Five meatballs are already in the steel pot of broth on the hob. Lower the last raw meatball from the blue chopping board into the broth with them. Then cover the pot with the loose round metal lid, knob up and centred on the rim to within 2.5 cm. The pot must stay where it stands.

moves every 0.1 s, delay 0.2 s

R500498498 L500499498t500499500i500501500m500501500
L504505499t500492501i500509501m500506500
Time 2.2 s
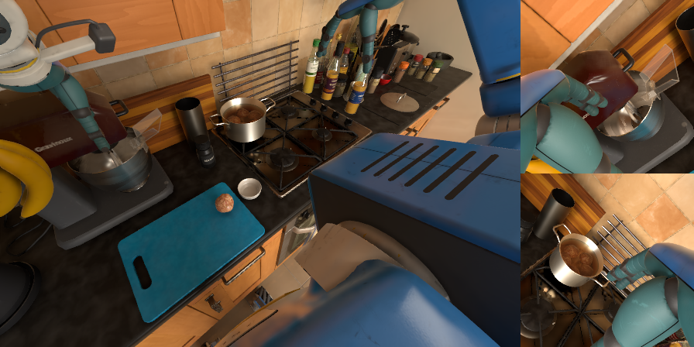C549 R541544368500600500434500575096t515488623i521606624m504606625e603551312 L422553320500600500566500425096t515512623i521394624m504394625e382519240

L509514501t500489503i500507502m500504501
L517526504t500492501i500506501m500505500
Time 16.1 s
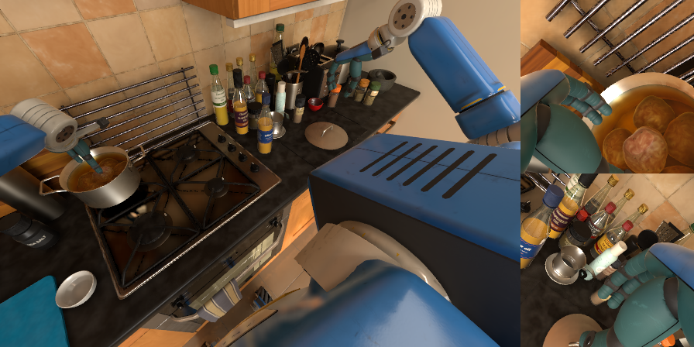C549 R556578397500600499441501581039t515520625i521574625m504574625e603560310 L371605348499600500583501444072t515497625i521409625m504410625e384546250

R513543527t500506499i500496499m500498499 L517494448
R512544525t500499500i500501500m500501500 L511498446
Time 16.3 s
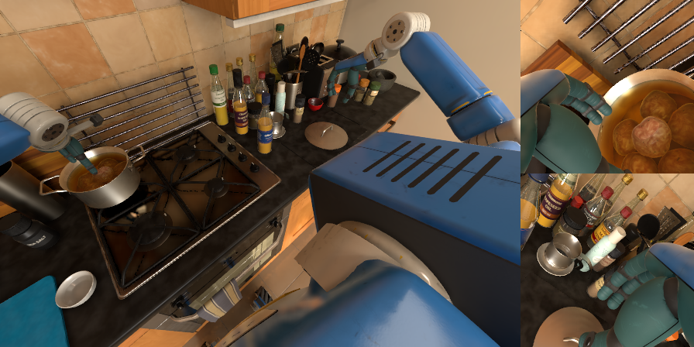C549 R560587404500600499442501582038t515519624i521573625m504572625e602562311 L374600341499600501583501444072t515497625i521409625m504410625e379542243

R510546524 L505498445
R509547521 L496498445e486491455
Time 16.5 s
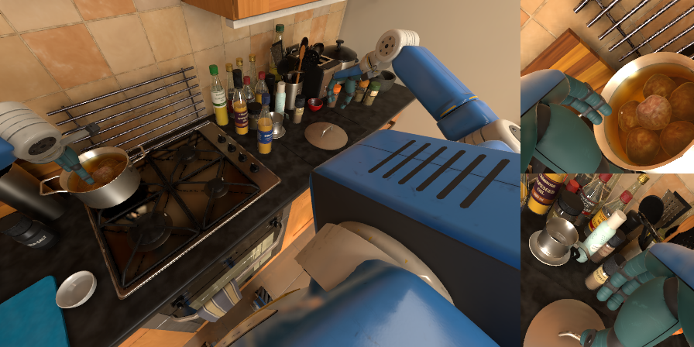C549 R562596410500600499444501583035t515522624i521571625m504571625e599564314 L378599331499600501583502444072t515497625i521409625m504410625e375540236

R507545519t500499500 L489498446
R506540515 L484498445
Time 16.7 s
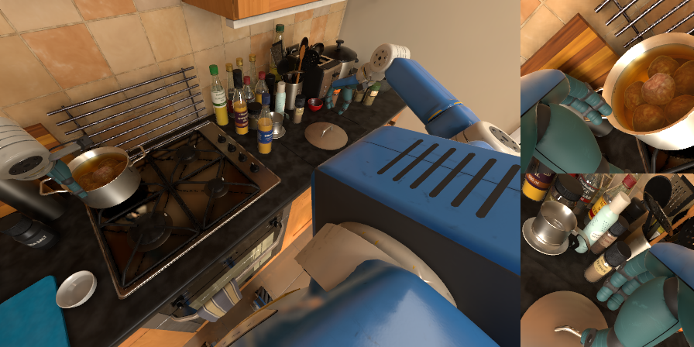C549 R565606415500600499444501583035t515522624i521572625m504572625e596567317 L379599320499600501583502444072t515497625i521409625m504410625e371539226

R504531512 L483498447
R503523508 L483498447
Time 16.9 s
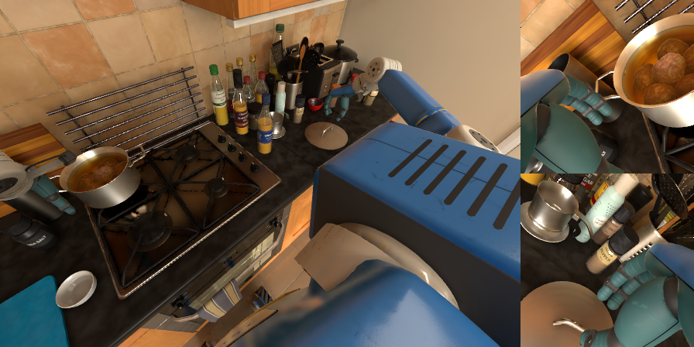C549 R567616420500600499444501583036t515521624i521572625m504572625e593572320 L377598309499600501583501444072t515497625i521409625m504410625e369537216

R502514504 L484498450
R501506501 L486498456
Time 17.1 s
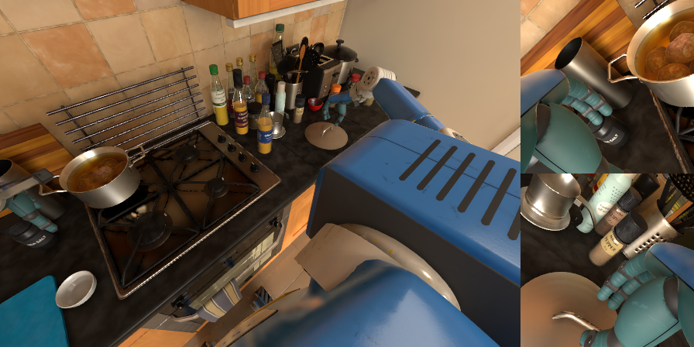C549 R568623422500600499443500583036t515521624i521572625m504572625e589575322 L374598299499600501583501444072t515497625i521409625m504410625e368536205

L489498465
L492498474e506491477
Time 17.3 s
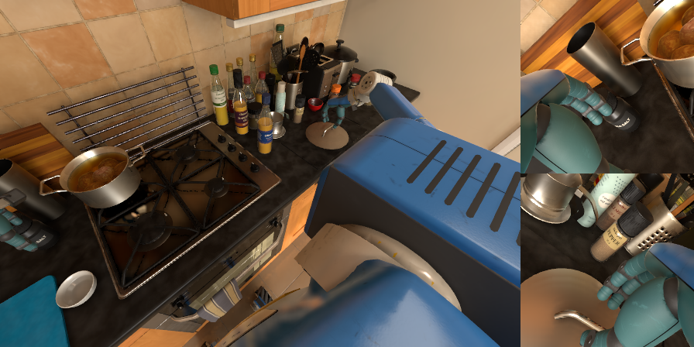C549 R568627424500600499444500583036t515521624i521572625m504572625e588577324 L371598289499600501583501444072t515497625i521409625m504410625e368534194

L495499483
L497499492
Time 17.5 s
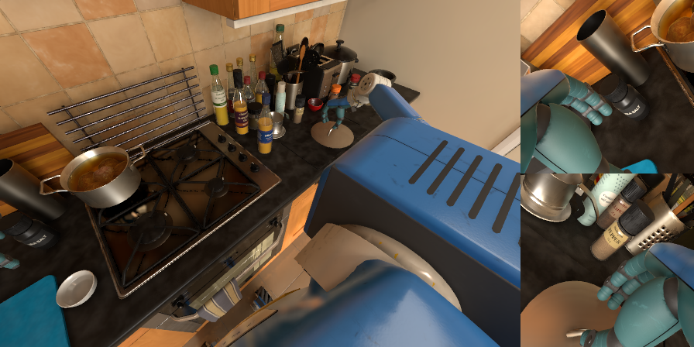C549 R568627424500600500444500583036t515521624i521572625m504572625e587577324 L368598282499600500583501444072t515497625i521409625m504410625e369533187

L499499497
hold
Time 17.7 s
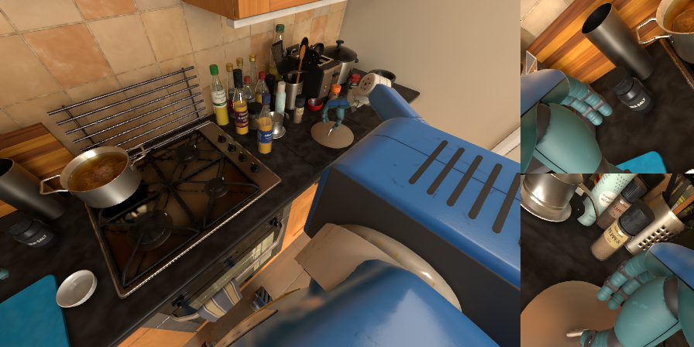C549 R568627424500600500444500583036t515521624i521572625m504572625e587577324 L367598278499600500583501444072t515497625i521409625m504410625e370531183

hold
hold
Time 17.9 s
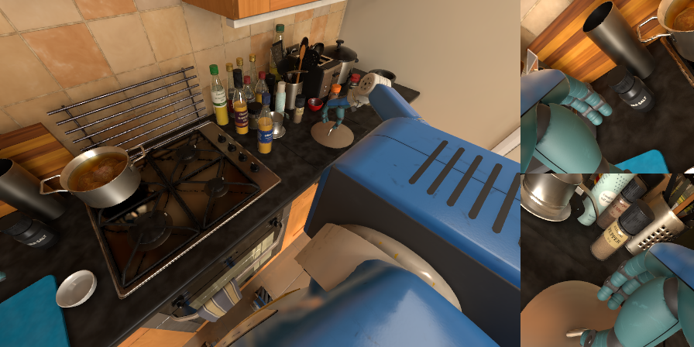C549 R568627424500600500444500583036t515521624i521572625m504572625e587577324 L367598277499600500583501444072t515497625i521409625m504410625e370531182

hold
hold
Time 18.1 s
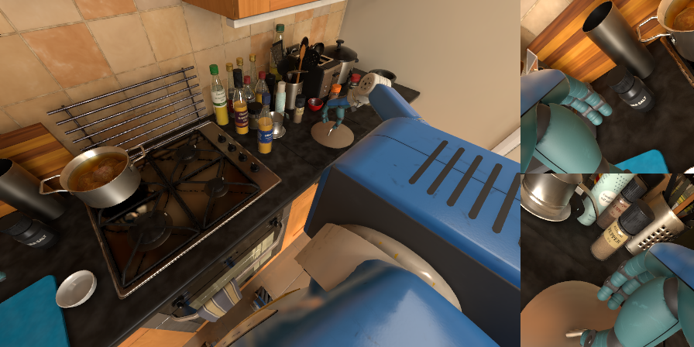C549 R568627424500600500444500583036t515521624i521572625m504572625e587577324 L367598277499600500583501444072t515497625i521409625m504410625e370531182

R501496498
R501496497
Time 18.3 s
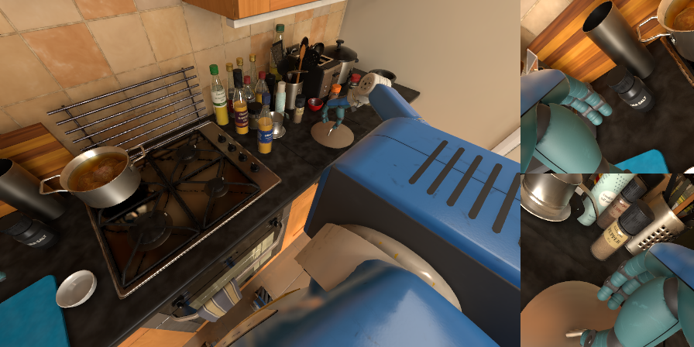C549 R568627424500600500444500583036t515521624i521572625m504572625e587577324 L367598277499600500583501444072t515497625i521409625m504410625e370531183

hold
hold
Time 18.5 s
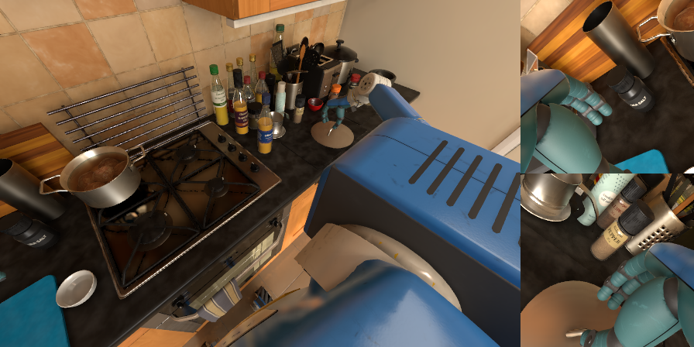C549 R568627424500600500444500583036t515521624i521572625m504572625e587577324 L367598277499600500583501444072t515497625i521409625m504410625e370531183

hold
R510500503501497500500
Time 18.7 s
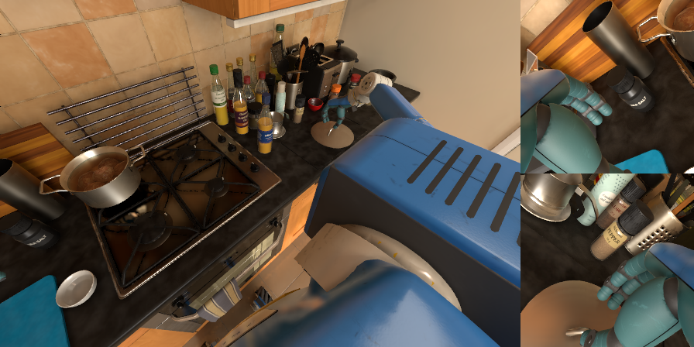C549 R569627424500600500444500583036t515521624i521572625m504572625e588577324 L367598278499600500583501444072t515497625i521409625m504410625e370531183

R518503506501493500500
R517511505500493500500
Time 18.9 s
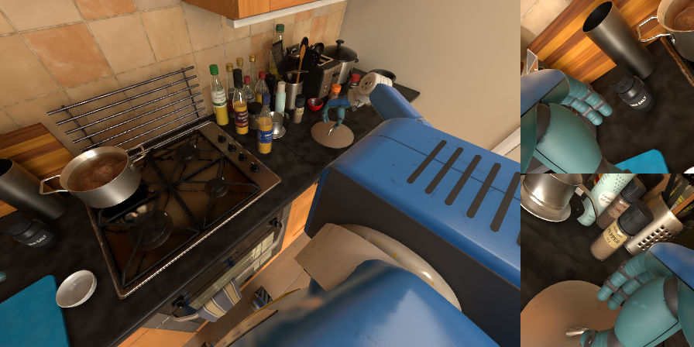C549 R569627424500600500444500583036t515521624i521572625m504572625e588577324 L367598278499600500583501444072t515497625i521409625m504410625e370531183

R511519503500496500500t500504500i500497500m500496500
R505520500500498500500
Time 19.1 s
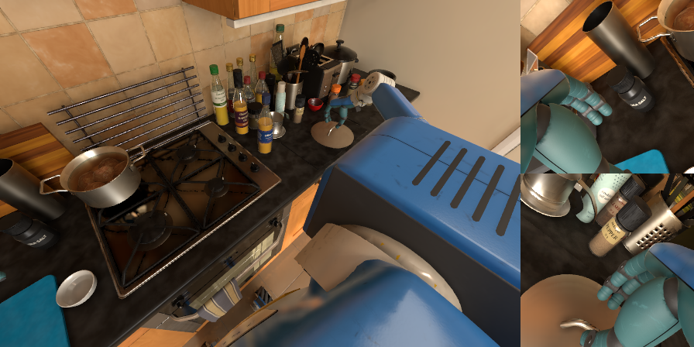C549 R572628426500600500440499580036t515521624i521572625m504572625e585576326 L367598278499600500583501444072t515497625i521409625m504410625e370531183

R502514499t500504500i500496500m500496500
R500506498t500504500i500497500m500496500
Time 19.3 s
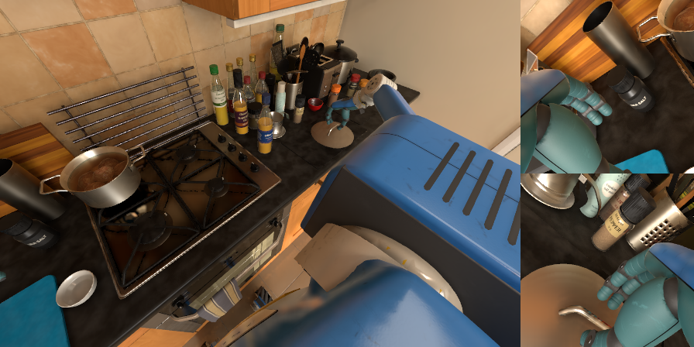C549 R575632426499600500437500578035t515521624i521572625m504571625e582577329 L367598278499600500583501444072t515497625i521409625m504410625e370531183

Ri500497500m500496500
Rt500503500i500497500m500496500
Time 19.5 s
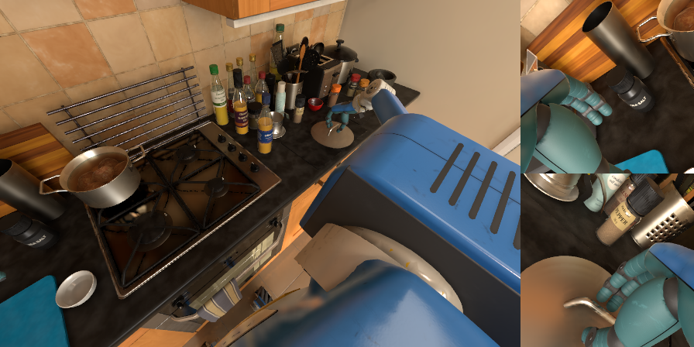C549 R575635426499600500437499577029t515524624i521569625m504568625e580578329 L367598277499600500583501444072t515497625i521409625m504410625e370531182

Rt500503500i500497500m500496500
R500498499t500503500i500497500m500496500
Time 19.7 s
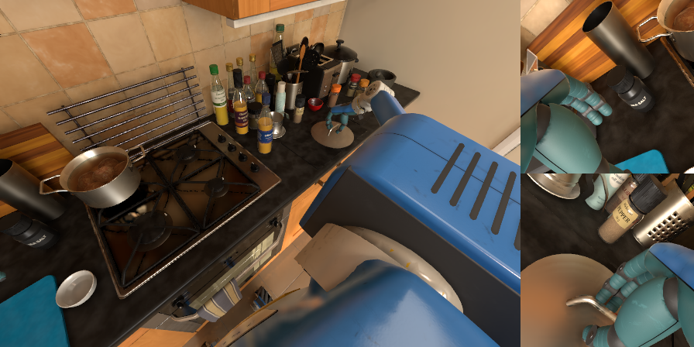C549 R575636426499600500437499577025t515527624i521567625m504566625e580579329 L367598277499600500583501444072t515497625i521409625m504410625e370531182

Rt500504500i500497500m500496500
Ri500497500m500496500
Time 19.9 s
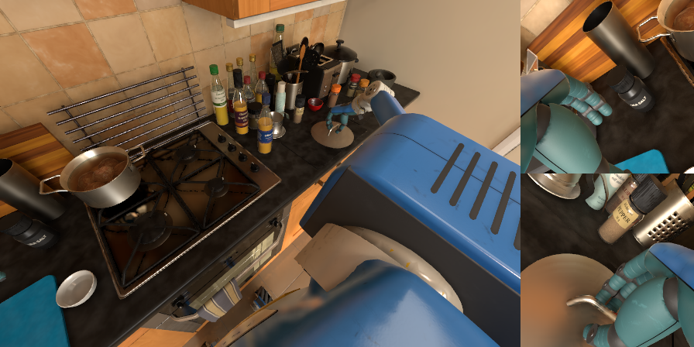C549 R575636427500600500437500577022t515528624i521566625m504564625e580579329 L367598277499600500583501444072t515497625i521409625m504410625e370531183

Rt500504500i500499500m500496500
Rt500504500i500502500m500496500
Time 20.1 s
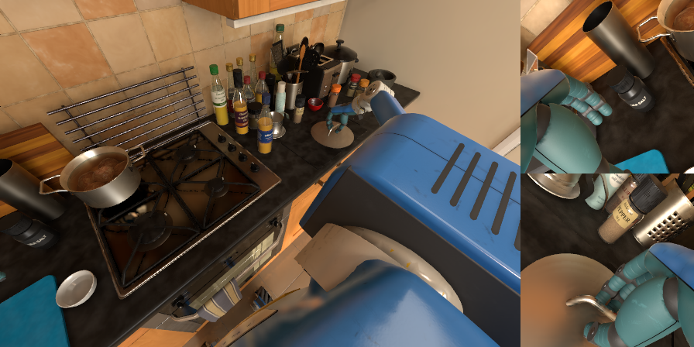C549 R575636427500600500437500577018t515530624i521564625m504561625e580579329 L367598277499600500583501444072t515497625i521409625m504410625e370531182

Rm500496500
Rt500504500m500495500
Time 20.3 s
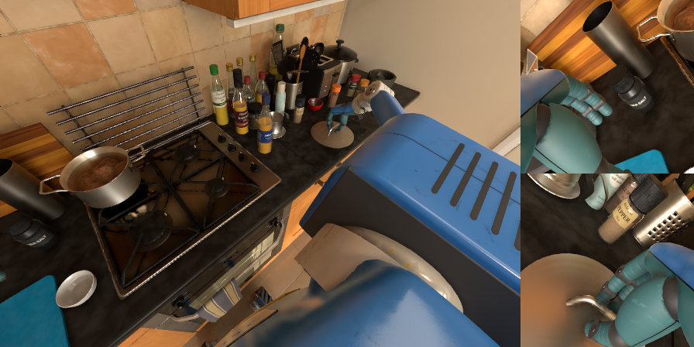C549 R575636427500600500437500577014t516532624i521562625m504559625e580579330 L367598277499600500583501444072t515497625i521409625m504410625e370531182

Rt499504500m500495500
Ri500501500m500495500
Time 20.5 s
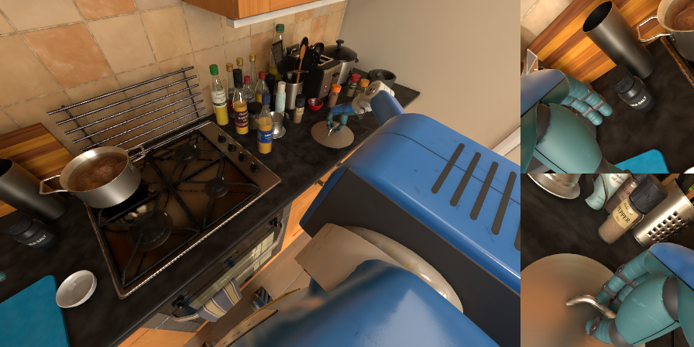C549 R575636427500600500437500577011t516534624i521564625m504556625e580579330 L367598277499600500583501444072t515497625i521409625m504410625e370531183

Rt500504500m500497500
Rt500504500
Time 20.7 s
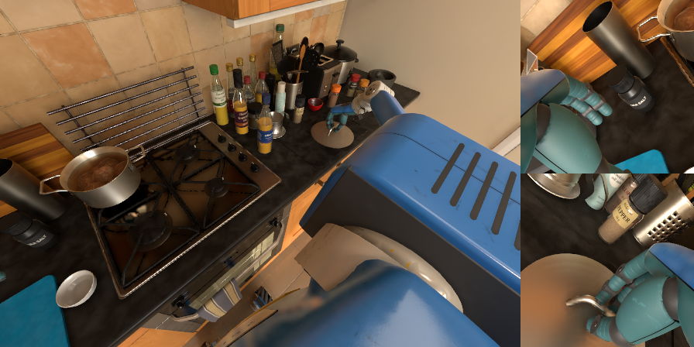C549 R575636427500600500437500577007t515536624i521565625m504553625e580579330 L367598277499600500583501444072t515497625i521409625m504410625e370531182

Rt500504500i500501500
R500495498t500501500
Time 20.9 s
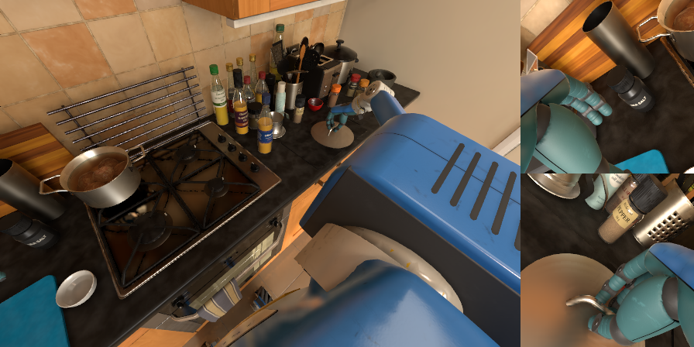C549 R575636427500600500437500577005t515538624i521565625m504551625e580579329 L367598277499600500583501444072t515497625i521409625m504410625e370531182

R500485498t500502499i500498500m500498499
R499473497t501506497i500495499m500497498
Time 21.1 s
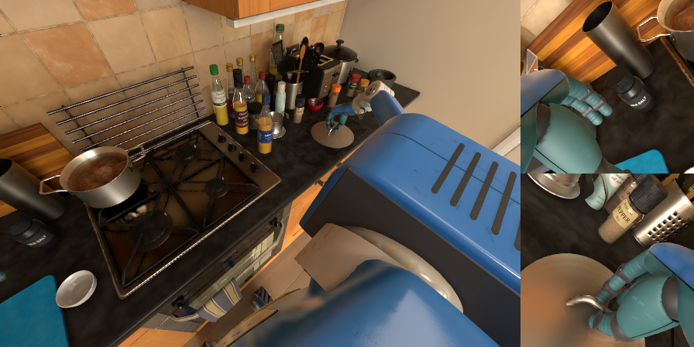C549 R575636427500600500437500577002t515541624i521566625m504551625e580579329 L367598277499600500583501444072t515497625i521409625m504410625e370531182

R494458493t501509496i500494498m500495497
R489451486501499500500e525482485
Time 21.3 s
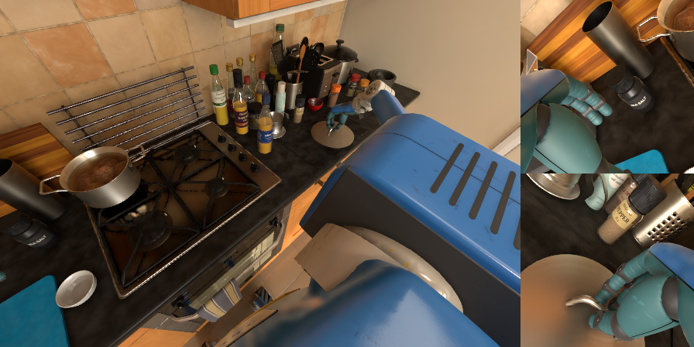C549 R575635426500600500437500577003t515541624i521566625m504551626e581578329 L367598277499600500583501444072t515497625i521409625m504410625e370531182

R483456478501494500500t500505498i500497499m500495498
R478466472500488500500
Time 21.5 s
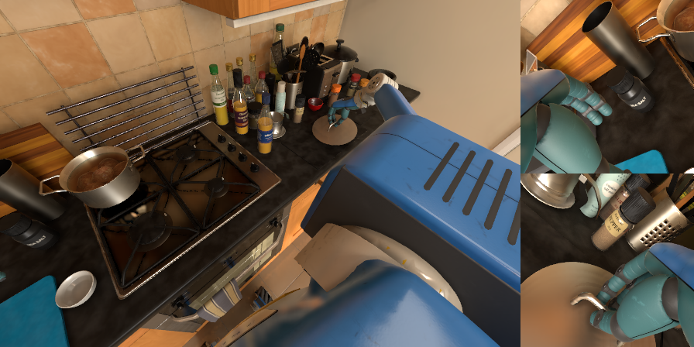C549 R574628425500600500437500578000t516544623i521562624m504550625e584576327 L367598277499600500583500444072t515497625i521409625m504410625e370531182

R472474466500485500500t499503499m501496498
R467477461500484500500
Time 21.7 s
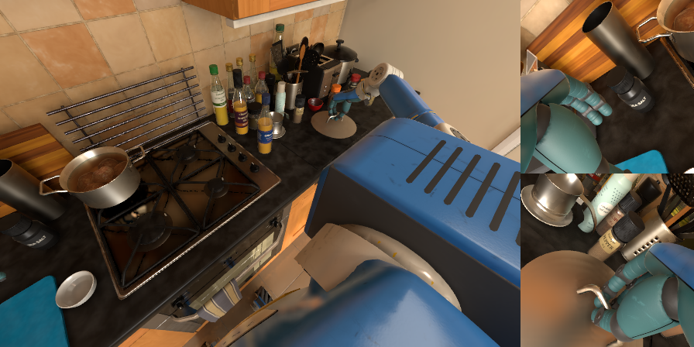C549 R571619422500600501434499575000t516546622i521561623m504550625e590572323 L367598277499600500583501444072t515497625i521409625m504410625e370531182

R464478458499484500500
R463478456499484501500
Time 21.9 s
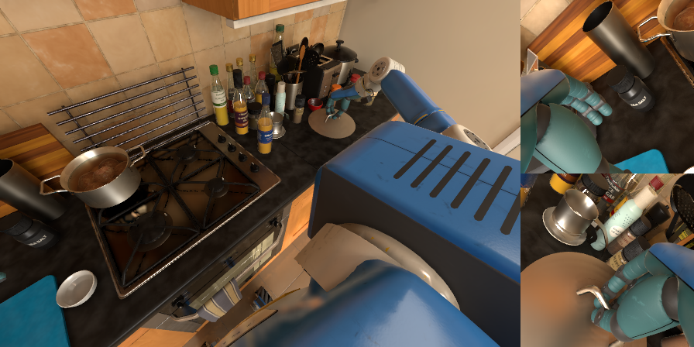C549 R566614416500600501427500568000t516545622i521560623m504549625e593571320 L367598277499600500583501444072t515497625i521409625m504410625e370531182

R464477456500485501500
R464478456500484501500
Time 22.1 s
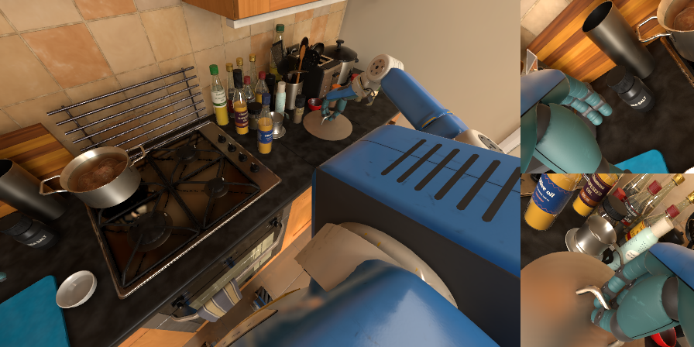C549 R559610408501600501420500560000t516545622i521560623m504549625e597571315 L367598277499600500583500444072t515497625i521409625m504410625e370531182

R463477457499484500500e506497492
R463478457499484500500t498503499e505495495
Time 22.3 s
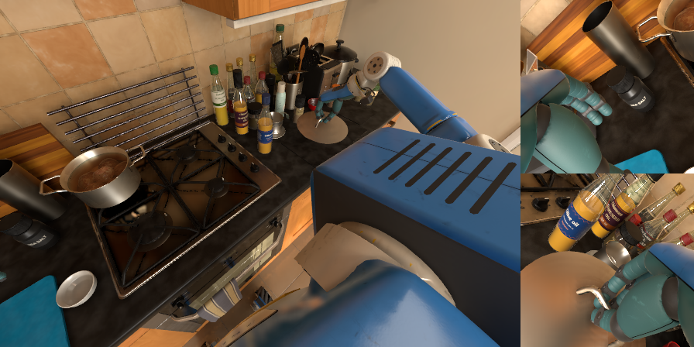C549 R551606399500600501414500551000t516545622i521560623m505549625e599571312 L367598277499600500583500444072t515497625i521409625m504410625e370531182

R463478458500484501500e503495498
R462479458500485501500
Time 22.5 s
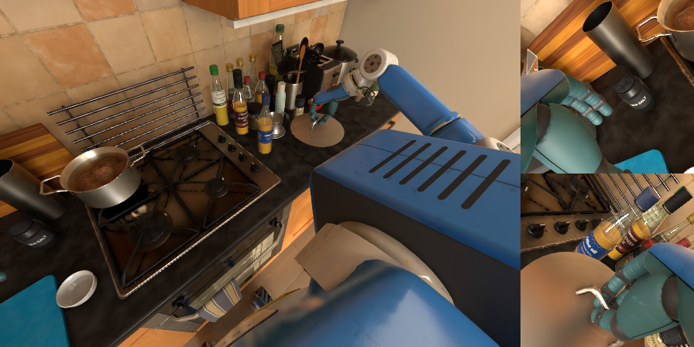C549 R544602390501600501409500541000t516545622i521560623m505549625e600571311 L367598277499600500583501444072t515497625i521409625m504410625e370531183

R459480461499485501500
R455482464499485500500
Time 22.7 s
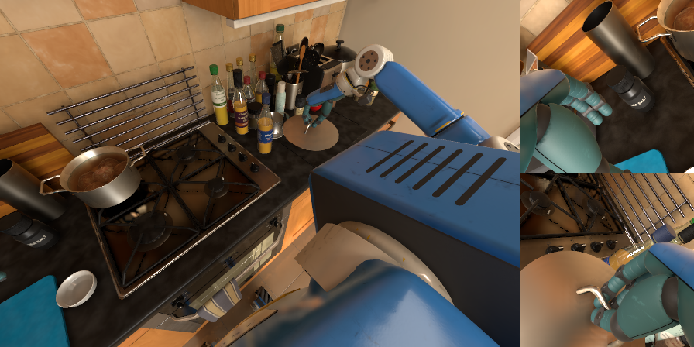C549 R537598382501600501405500530000t516545622i521560623m505549625e602569309 L367598278499600500583500444072t515497625i521409625m504410625e370531183

R451486470500488500500
R448489474500492501500m500496498e488484522
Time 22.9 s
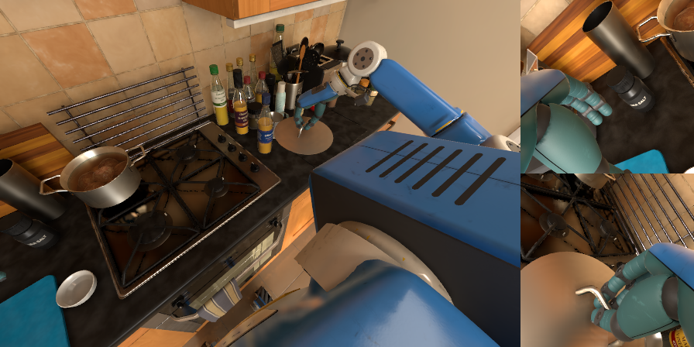C549 R528594374500600501402500520000t516545622i521560623m505549625e601569311 L367598278499600500583501444072t515497625i521409625m504410625e370531183

R445492479
R443495484500500501500
